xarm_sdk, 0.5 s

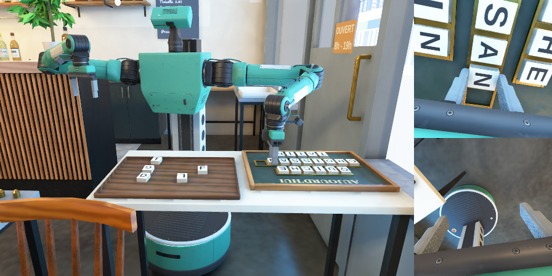R 387 -299 255, 0 0 -100, -18 -98 0, 110. L 399 516 35, 1 1 -100, 98 22 1, 43. Base. Camera 1423 530 429, -92 -25 -30, -26 97 -1
right.set_servo_cartesian([387.0, -299.1, 254.6, -179.9, 0.0, -10.6])
right.set_gripper_position(850)
left.set_servo_cartesian([398.5, 515.5, 35.0, 179.6, -0.2, 102.6])
left.set_gripper_position(332)
base.move(0.0, 0.0, 0.0)

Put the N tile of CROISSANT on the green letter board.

right.set_servo_cartesian([386.8, -299.3, 254.6, -179.8, 0.0, -10.6])
left.set_servo_cartesian([398.3, 515.1, 32.6, 179.6, -0.1, 103.1])
left.set_gripper_position(448)
base.move(-0.1, 0.0, 0.0)
